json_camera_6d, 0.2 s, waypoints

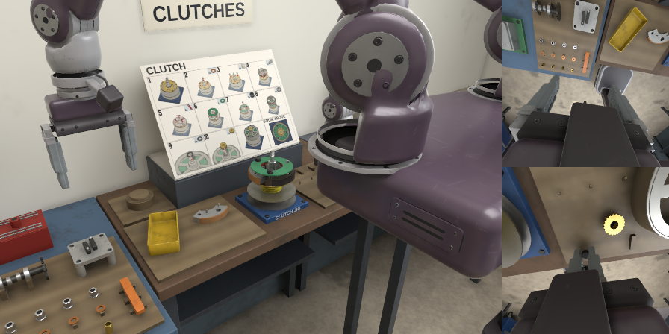R 215 56 1001, 1 90 44, 82 -26 52, 14. L -241 4 589, 1 90 44, 82 -26 51, 94. Base. Camera 532, -1 -90 -44
{"right": {"position": [0.215, 0.056, 1.001], "rotation": [-0.578, -0.353, 0.735, 0.816, -0.263, 0.515], "gripper": 0.014}, "left": {"position": [-0.241, 0.004, 0.589], "rotation": [-0.575, -0.358, 0.736, 0.818, -0.264, 0.511], "gripper": 0.094}, "base": [0.000, 0.000, 0.000]}

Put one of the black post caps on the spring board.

{"right": {"position": [0.215, 0.065, 1.005], "rotation": [-0.578, -0.356, 0.734, 0.816, -0.263, 0.515], "gripper": 0.000}, "left": {"position": [-0.241, 0.004, 0.589], "rotation": [-0.575, -0.358, 0.736, 0.818, -0.263, 0.511], "gripper": 0.094}, "base": [0.000, 0.000, 0.000]}
